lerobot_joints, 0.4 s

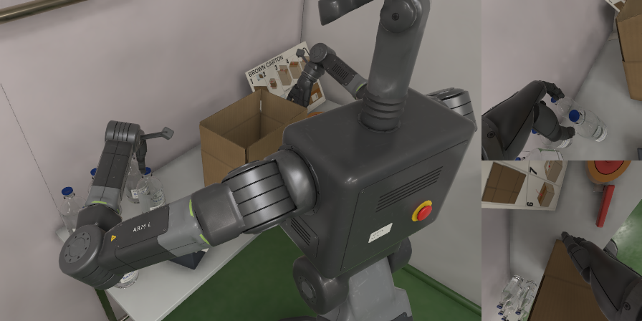R joints 54 27 -24 53 72 -96 99, 586 -216 981, 5 96 -29, -1 -29 -96, 28, tips 55 104 74, 26 141 100, 4 154 102, -18 145 97, -40 123 85. L joints 40 54 -38 102 53 -58 16, 537 284 991, 14 -5 -99, -94 30 -14, 68, tips 15 -7 124, 23 -88 125, 6 -91 125, -10 -40 66, -21 -39 59. Torso joints 378. Base. Camera -367 460 1705, 67 -37 -64, -49 -87 -2
{"right_j1.pos": 54.1, "right_j2.pos": 26.9, "right_j3.pos": -24.3, "right_j4.pos": 52.7, "right_j5.pos": 72.0, "right_j6.pos": -96.0, "right_j7.pos": 99.3, "right_grip.pos": 30, "right_thumb_x.pos": 55.5, "right_thumb_y.pos": 103.8, "right_thumb_z.pos": 74.2, "right_index_x.pos": 26.3, "right_index_y.pos": 140.7, "right_index_z.pos": 100.5, "right_middle_x.pos": 4.0, "right_middle_y.pos": 153.6, "right_middle_z.pos": 101.6, "right_ring_x.pos": -17.6, "right_ring_y.pos": 145.2, "right_ring_z.pos": 97.1, "right_little_x.pos": -39.5, "right_little_y.pos": 122.8, "right_little_z.pos": 85.3, "left_j1.pos": 39.7, "left_j2.pos": 53.7, "left_j3.pos": -37.6, "left_j4.pos": 101.6, "left_j5.pos": 52.7, "left_j6.pos": -58.4, "left_j7.pos": 16.4, "left_grip.pos": 71, "left_thumb_x.pos": 15.2, "left_thumb_y.pos": -6.8, "left_thumb_z.pos": 124.4, "left_index_x.pos": 23.2, "left_index_y.pos": -87.7, "left_index_z.pos": 125.4, "left_middle_x.pos": 6.2, "left_middle_y.pos": -91.4, "left_middle_z.pos": 125.1, "left_ring_x.pos": -9.7, "left_ring_y.pos": -39.9, "left_ring_z.pos": 65.9, "left_little_x.pos": -21.4, "left_little_y.pos": -38.7, "left_little_z.pos": 59.4, "t1.pos": 378.5, "forward.pos": 0.0, "left.pos": 0.0, "turn_left.pos": 0.0}

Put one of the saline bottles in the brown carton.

{"right_j1.pos": 54.0, "right_j2.pos": 27.0, "right_j3.pos": -24.3, "right_j4.pos": 52.7, "right_j5.pos": 72.0, "right_j6.pos": -96.0, "right_j7.pos": 99.3, "right_grip.pos": 29, "right_thumb_x.pos": 55.1, "right_thumb_y.pos": 104.2, "right_thumb_z.pos": 73.9, "right_index_x.pos": 26.5, "right_index_y.pos": 141.6, "right_index_z.pos": 98.7, "right_middle_x.pos": 4.0, "right_middle_y.pos": 153.6, "right_middle_z.pos": 101.6, "right_ring_x.pos": -17.5, "right_ring_y.pos": 145.2, "right_ring_z.pos": 97.2, "right_little_x.pos": -39.5, "right_little_y.pos": 122.9, "right_little_z.pos": 85.2, "left_j1.pos": 38.6, "left_j2.pos": 53.0, "left_j3.pos": -38.1, "left_j4.pos": 100.9, "left_j5.pos": 51.2, "left_j6.pos": -57.0, "left_j7.pos": 16.6, "left_grip.pos": 52, "left_thumb_x.pos": 15.2, "left_thumb_y.pos": -13.7, "left_thumb_z.pos": 124.4, "left_index_x.pos": 23.2, "left_index_y.pos": -78.6, "left_index_z.pos": 125.4, "left_middle_x.pos": 6.2, "left_middle_y.pos": -81.4, "left_middle_z.pos": 125.2, "left_ring_x.pos": -9.8, "left_ring_y.pos": -40.6, "left_ring_z.pos": 65.7, "left_little_x.pos": -20.9, "left_little_y.pos": -38.8, "left_little_z.pos": 59.5, "t1.pos": 378.5, "forward.pos": 0.0, "left.pos": 0.0, "turn_left.pos": 0.0}
